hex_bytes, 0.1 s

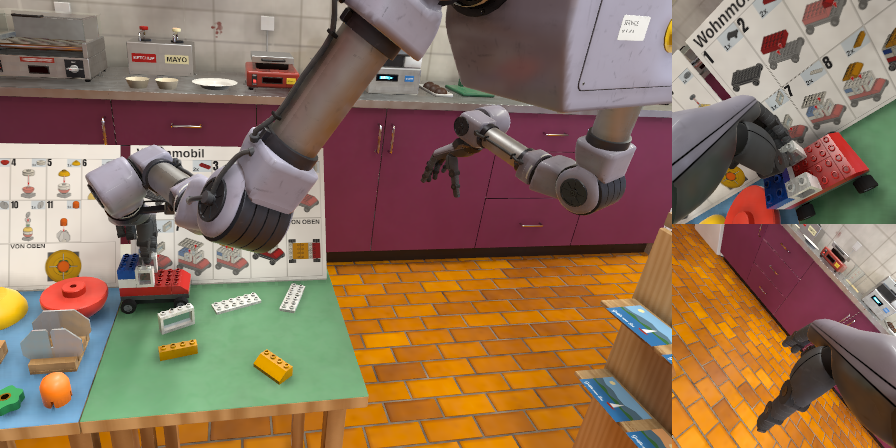R 315 448 1223, 0 100 0, -52 0 86, 96, tips 15 -12 123, 26 105 124, 5 106 125, -16 106 122, -40 102 103. L -340 502 854, 1 100 4, 20 4 -98, 9, tips 15 -35 124, 21 -59 125, 5 -59 125, -12 -43 55, -28 -40 51. Base. Camera 597, 3 43 90, 100 -7 0

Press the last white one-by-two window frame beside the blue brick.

8008008008008008000008008008008008008008008008008008008008008008007FC7F87FF800800800FFF800800800800800800800800800800800800800800800800800800
